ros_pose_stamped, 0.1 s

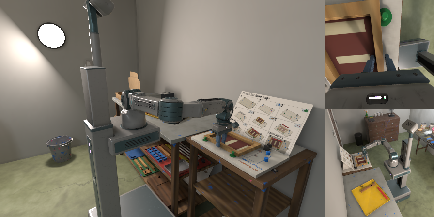R 402 -381 36, 0 0 -100, -100 7 0, 30. Base. Camera -377 -947 522, 54 79 -29, 82 -57 -1
pose: {position: {x: 0.4022, y: -0.3806, z: 0.0356}, orientation: {x: -0.682, y: 0.732, z: 0.000, w: 0.001}}
gripper: {position: 0.0305}
base: {forward: 0.0000, left: 0.0000, turn_left: 0.000}

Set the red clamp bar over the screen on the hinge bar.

pose: {position: {x: 0.4022, y: -0.3807, z: 0.0385}, orientation: {x: -0.681, y: 0.732, z: -0.001, w: 0.001}}
